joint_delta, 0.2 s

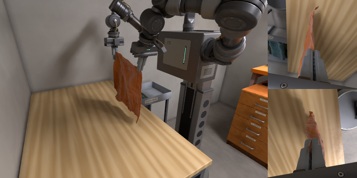R joints 135 27 -112 115 -71 37 87, 451 -187 1135, -1 3 -100, -100 0 1, 2. L joints 120 34 -91 116 -68 30 93, 453 114 1141, 0 -37 -93, 100 0 0, 2. Torso joints 716. Base. Camera 805 686 1320, -45 -80 -39, -87 49 0

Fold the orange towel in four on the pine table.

R487501496500504485498499 L500500497492498503486498 B500500500
